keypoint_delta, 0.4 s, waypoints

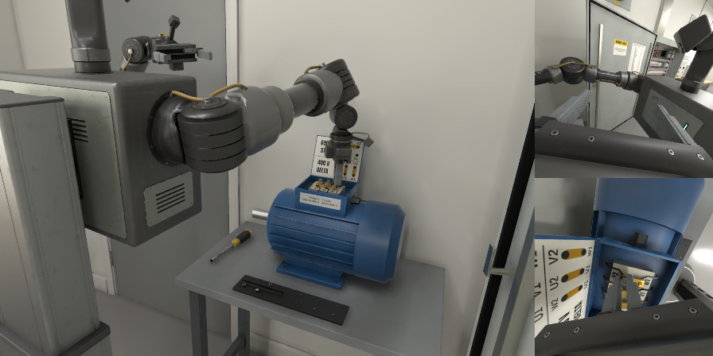R 232 398 1111, 0 100 0, 3 0 -100, 9. L -208 28 1011, 53 7 -85, -85 6 -52, 110. Base. Camera 701, 1 33 94, 100 -2 0

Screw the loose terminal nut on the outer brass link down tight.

R500501499519500487479500515 L500500500 B500500500
